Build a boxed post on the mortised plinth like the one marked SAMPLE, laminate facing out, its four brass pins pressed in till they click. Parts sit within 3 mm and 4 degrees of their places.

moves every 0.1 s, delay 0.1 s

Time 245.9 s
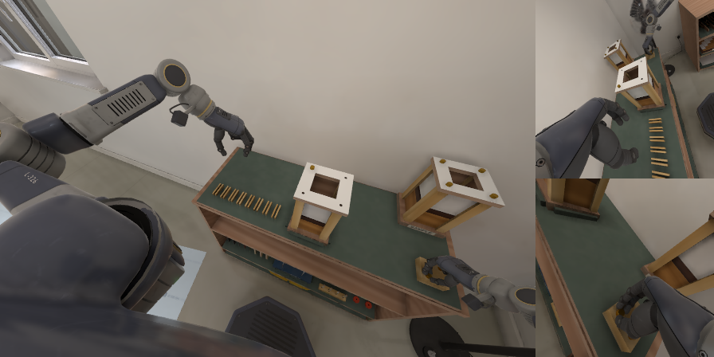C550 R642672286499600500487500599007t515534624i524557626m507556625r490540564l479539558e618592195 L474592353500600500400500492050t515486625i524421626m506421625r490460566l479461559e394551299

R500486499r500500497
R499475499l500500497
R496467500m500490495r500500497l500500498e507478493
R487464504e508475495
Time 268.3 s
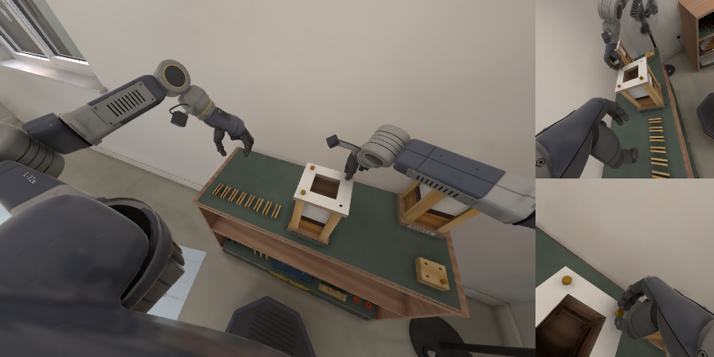C550 R568611348500600500538500592013t515532625i524561626m506561626r490540566l478539560e612551265 L474592352500600500400500492050t515486625i524421626m506421625r490460566l479461559e394551299

Rt500501500m500494500
Rt500506498i499496499m500496498r500500499l501500499
Rt501513495i499493497m500494496r500500497l501500497
Rt502519493i498492496m499493495
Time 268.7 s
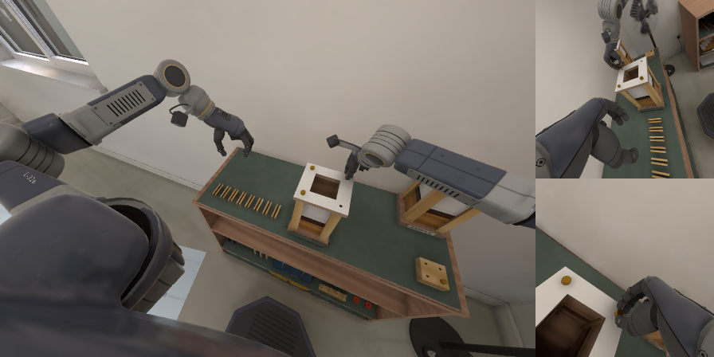C550 R568611348500600500538500592008t515534625i524558626m506557626r490540566l479539559e612551265 L474592352500600500400500492050t515486625i524421626m506421625r490460566l479461559e394551299

Rt501515495i499493497m499495497r500500497
R500502498t500507498i499497499m500496498r500500497l500500498
R500505498i500498500l500500498
R500508498t500506498m500496498r500500497l500500498
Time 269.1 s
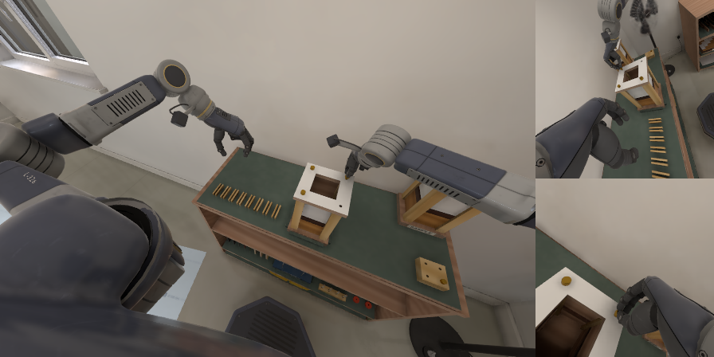C550 R568611348500600500538500592000t516541623i523554624m506556625r490540562l479540556e612551265 L474592352500600500400500492050t515486625i524421626m506421625r490460566l479461559e394551299

R501512498t500507498i499497499m500495498l500501498
R501514498t501508497r500501498l501501498
R501512498t501509496i499497498m500494497r500501498e499502501
R501510498t501510496i499496498r500501498l500501498
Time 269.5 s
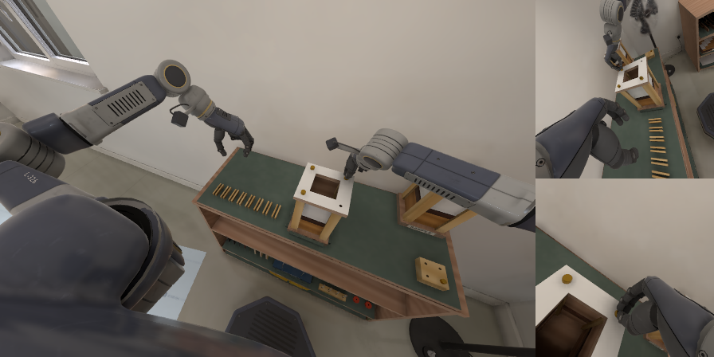C550 R568613349500600501538500592000t516541623i523554624m506556625r490540559l479540554e612553266 L474592353500600500400500492050t515486625i524421626m506421625r490460566l479461559e395551299

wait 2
Rr500501498l500501499
hold
R500508498t501508497i499497499m500495497r500501500
R500506498t500498500i500504501m500502499r500498502l501498502
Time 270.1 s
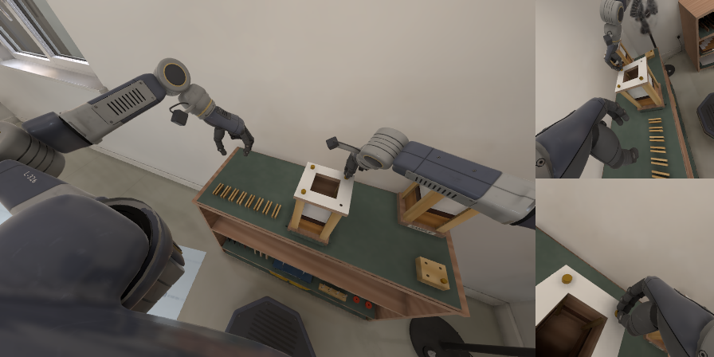C550 R568613349500600501538500592000t516541622i523554624m506557625r490542556l478542551e612551266 L474591353500600500400500492050t515486625i524421626m506421625r490460566l479461559e395550300

R501504498t500487502i501512502m500510501r500499505l501497505
R501501498t500483502i501515501m500512501r500498505l501498507
R500496497500501500500t500481502i501516501m500511501l500499506
R499490497t500481502i500507500m500505500r500500502
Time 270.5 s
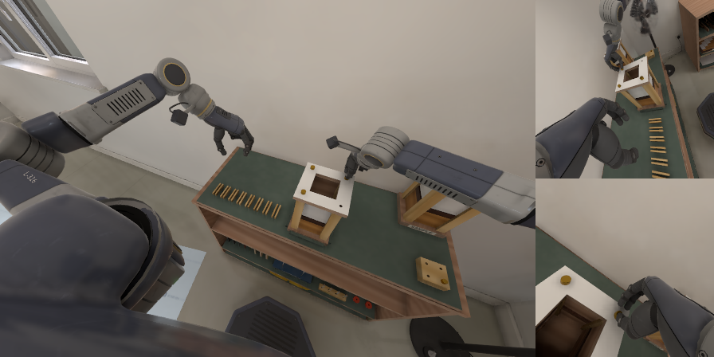C550 R568612348500600500539500592023t515529623i524568625m506568625r490540562l479539558e611551265 L474591352500600500400500492050t515486625i524421626m506421625r490460566l479461559e394550299

R506484492501499500500t499491501i500502500r500500502
R518481483501496500500t500500501r500500502
R530485474501494500500t500504500i500499500r500500502e523492464
R540491467500493500500r500500502e526494453
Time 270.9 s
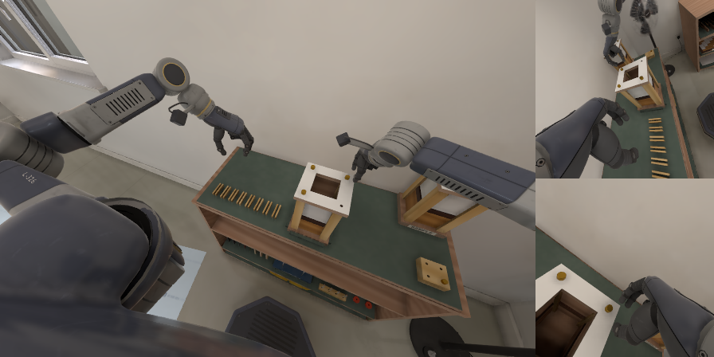C550 R573606344500600501535499594033t515521625i524570625m506569625r491540564l479539559e615549260 L474591352500600500400500492050t515486625i524421626m506421625r490460566l479461559e395550299

R545496463500493500500e525500446
R545498462500492500500e521504442
R544501462500492500500e515506443
R543505462500492500500e510509443
